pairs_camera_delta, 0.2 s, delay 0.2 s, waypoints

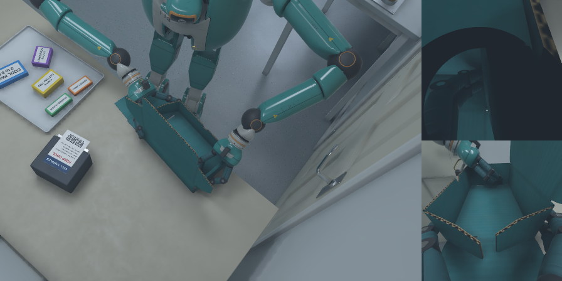R -154 -62 1207, 57 82 10, -72 55 -42, 126, tips 0 -87 137, 12 84 139, -12 82 142. L -16 120 1154, -60 76 27, 72 65 -23, 15, tips 0 10 143, 12 -22 145, -12 -21 148. Base. Camera 1963, 17 -42 -89

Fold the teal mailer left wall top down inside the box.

R: position x=-1 y=+3 z=-1 rotation rx=-0.2 ry=-0.8 rz=+0.3 thumb thumb_x=+0 thumb_y=+9 thumb_z=+5 index index_x=+0 index_y=-4 index_z=+2 middle middle_x=+0 middle_y=-6 middle_z=+3 | L: position x=-2 y=-2 z=+3 rotation rx=-0.2 ry=-0.4 rz=+1.2 grip=-15 thumb thumb_x=+0 thumb_y=-13 thumb_z=-7 index index_x=+0 index_y=+1 index_z=+0 middle middle_x=+0 middle_y=+0 middle_z=-1 | base forward=+0 left=+0 turn_left=+0.0
